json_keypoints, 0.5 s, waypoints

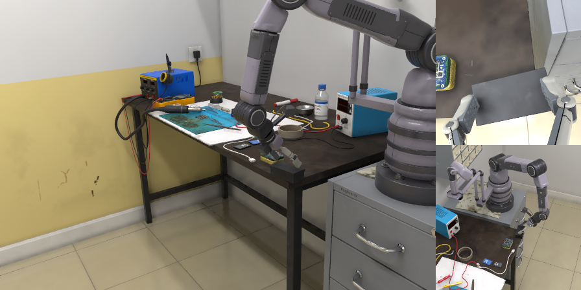R 235 -229 801, -64 -9 -77, -15 99 0, 65. Camera 897 554 1208, -47 -82 -33, -85 52 -5
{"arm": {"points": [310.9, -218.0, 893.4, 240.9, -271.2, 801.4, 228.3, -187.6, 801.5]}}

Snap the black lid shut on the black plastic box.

{"arm": {"points": [310.9, -218.2, 880.3, 239.1, -259.1, 788.3, 230.1, -199.9, 788.4]}}
